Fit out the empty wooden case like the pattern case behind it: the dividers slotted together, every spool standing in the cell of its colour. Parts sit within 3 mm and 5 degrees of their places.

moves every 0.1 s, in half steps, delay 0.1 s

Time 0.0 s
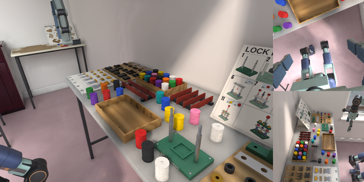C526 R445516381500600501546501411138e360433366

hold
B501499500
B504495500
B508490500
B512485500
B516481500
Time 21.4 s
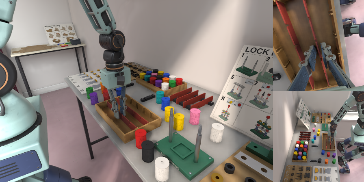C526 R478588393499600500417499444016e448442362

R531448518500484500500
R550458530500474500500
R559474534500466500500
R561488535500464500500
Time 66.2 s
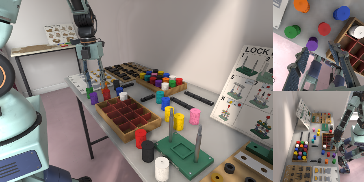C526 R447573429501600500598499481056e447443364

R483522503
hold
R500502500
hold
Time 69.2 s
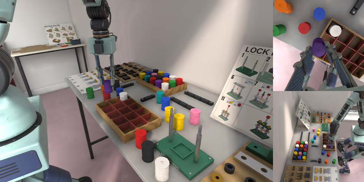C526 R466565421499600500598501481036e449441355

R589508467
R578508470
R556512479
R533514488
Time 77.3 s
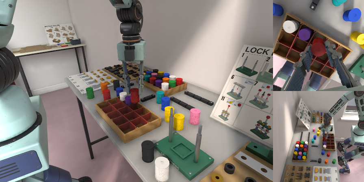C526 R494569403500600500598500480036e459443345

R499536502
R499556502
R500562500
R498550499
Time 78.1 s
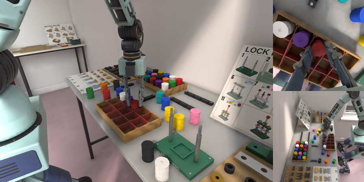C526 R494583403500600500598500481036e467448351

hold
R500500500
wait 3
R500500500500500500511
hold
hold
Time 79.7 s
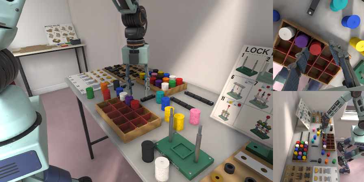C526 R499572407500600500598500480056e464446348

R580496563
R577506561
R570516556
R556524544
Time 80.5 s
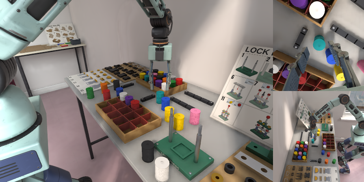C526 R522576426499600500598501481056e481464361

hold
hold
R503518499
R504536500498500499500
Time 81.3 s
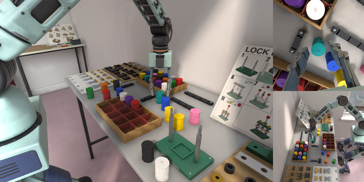C526 R523584426500600499598500481056e483467364

R500500500
R502498501500500500475
R500500500
hold
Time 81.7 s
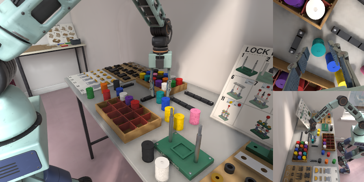C526 R523584426500600499598500481051e483467364

hold
hold
hold
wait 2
R500482500
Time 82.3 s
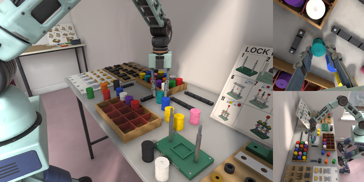C526 R523584425500600499598500481035e483467364

R499462497
R491436487
R481424470e470450458
R466430447
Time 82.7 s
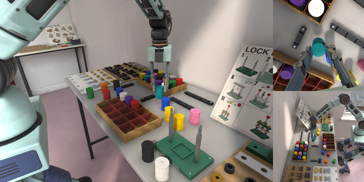C526 R521575424500600500598500481035e480463361

R452454426
R443476417
R441490414
R442502415501500503500
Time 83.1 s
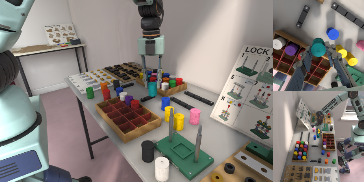C526 R511566408501600500598499481035e470450349

R450506423
R465512444
R479514467
R489510486
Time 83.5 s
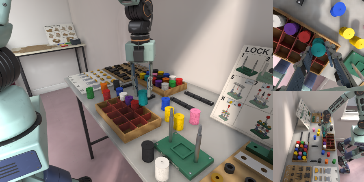C526 R501568393500600501598500481035e459442341

R497504496
hold
hold
R500518500
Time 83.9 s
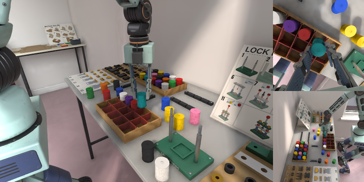C526 R501569392500600500598500481035e459442341

R499536502
R499556502
R499562502
R500550500
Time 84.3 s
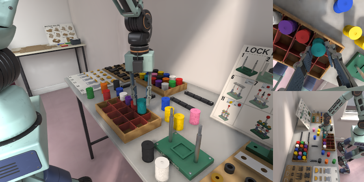C526 R501578392499600500598501481035e463445343

R500530500
R499512497
hold
R498502499
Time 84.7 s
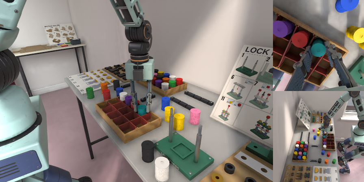C526 R501583393500600500598500481035e467448345

hold
R498502499499500502512
hold
hold
hold
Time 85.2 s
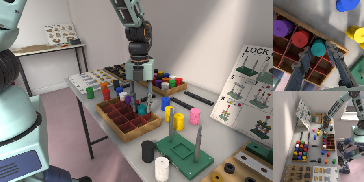C526 R501583392499600500598501481046e468448345

R500496500
R502482501
R504466500501500498509
R519448498
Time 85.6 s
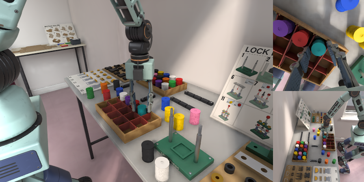C526 R501582392499600500598501481047e467447345

R536442496
R566456493
R589480489
R596506488e558538491
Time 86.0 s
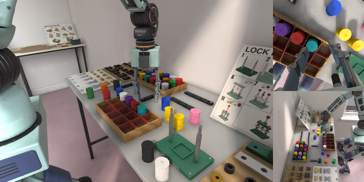C526 R508571392500600500598500481056e464445341

R584520489e559542494
R555528494
R526528497
R508518502
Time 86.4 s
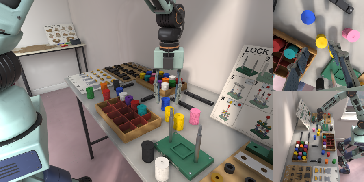C526 R526574389499600500598501481056e475453340

R500506500498500499500
hold
hold
R503518499
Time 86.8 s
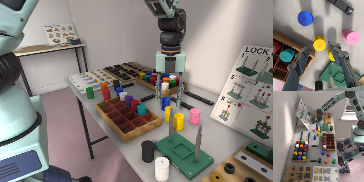C526 R526576390499600500598501481056e477454341

R505536498
R504540500
R500530500501502498500
R500516500
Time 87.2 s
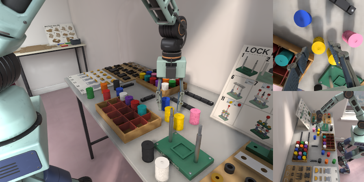C526 R527582389499600500598501481056e480457342

hold
hold
R500500500500500500475
hold
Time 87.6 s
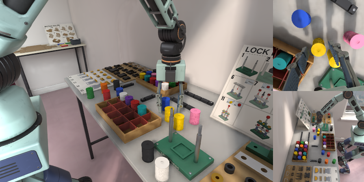C526 R527584389500600500598500480056e480457342

hold
hold
hold
hold
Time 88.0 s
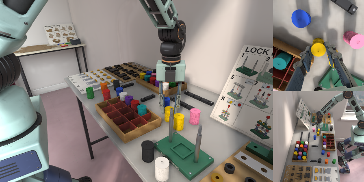C526 R527584389500600500598500480036e480458342

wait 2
R500484500
R498466499
R493442496
R486426493
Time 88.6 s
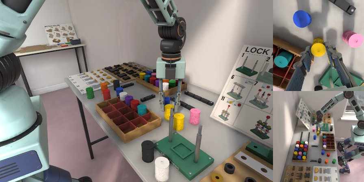C526 R527581389500600500598500480036e479456341

R463430485
R441448479
R428474474
R429496473
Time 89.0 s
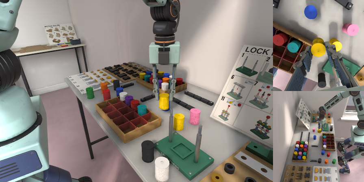C526 R520567387501600500598499480036e467446338

R447512480
R470516489
R487514495
hold
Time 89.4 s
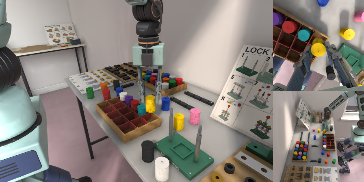C526 R508568382500600500598499480036e459442336

hold
hold
R500516500499498502500
R502536501
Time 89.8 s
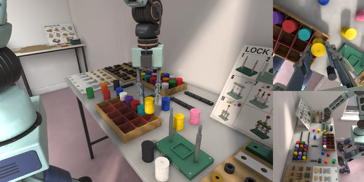C526 R508569382500600500598500480036e459442337

R502554501
R498560499
R497550501
R500532500
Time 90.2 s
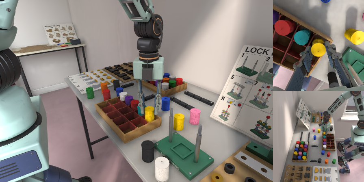C526 R508581382499600499598501481036e466446339

hold
hold
hold
hold
R500502500501500498511
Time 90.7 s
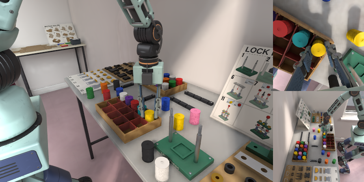C526 R508583382499600499598501481036e469448340

hold
hold
hold
R500490500
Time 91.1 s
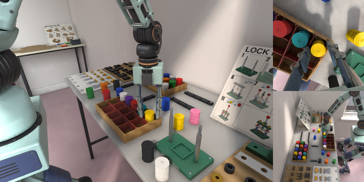C526 R508583382500600500598500481047e468448340

R500474500
R494462508500500500509
R481458524e476484494
R464464544e475486505
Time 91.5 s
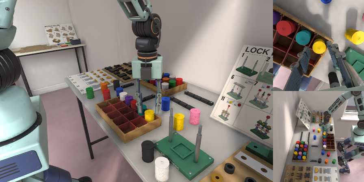C526 R507578383500600500598500481051e465446339

R447476565e477490524
R435486579
R430494581
R428498580
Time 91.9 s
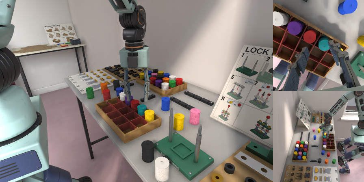C526 R495573397500600499598500481056e460443343

R428500580
R427500577
R423500573
R422500570
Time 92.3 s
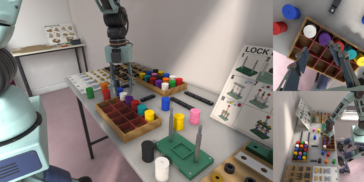C526 R479573414500600499598500481056e457444352

R419500567
R417500566
R414500564
R413502561
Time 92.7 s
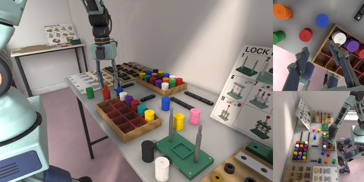C526 R461572429500600499598499481056e454445362

R413502557
R415504553
R417506552
R434512542
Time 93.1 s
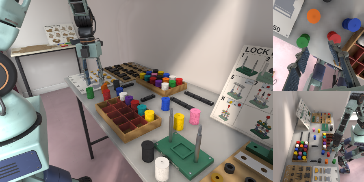C526 R442573441500600499598500481056e449448372

R458516526
R480514512
R493508505
R499502502
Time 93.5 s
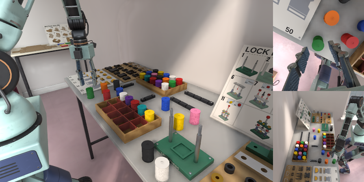C526 R434576446500600499598500481056e447451379

hold
hold
R498518499e511508505
R499538497502502501500
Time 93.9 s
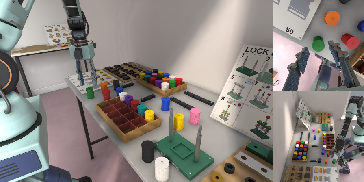C526 R434576446500600500598500481056e447451379

R499542497
R500532500
R498518499
hold
